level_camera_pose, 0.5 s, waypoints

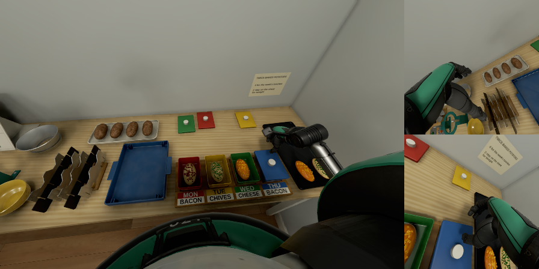R 304 486 339, 0 100 0, 20 0 98, 45, tips 15 17 124, 23 76 125, 6 77 125, -10 40 66, -21 39 60. L -482 124 271, 0 100 -1, 21 -1 -98, 96, tips 15 12 123, 21 -106 124, 4 -106 125, -13 -107 122, -28 -104 102. Base. Head -12 50. Camera 609, 0 77 64, 100 0 0
R576622335500600500520500598045t500500500i500500500m500500500r500500500l500500500 L379531318500600499521499402096t500500500i500500500m500500500r500500500l500500500 B500500500 E500500

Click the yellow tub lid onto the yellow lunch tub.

R572632385501600500518500598045m500501500l501500499
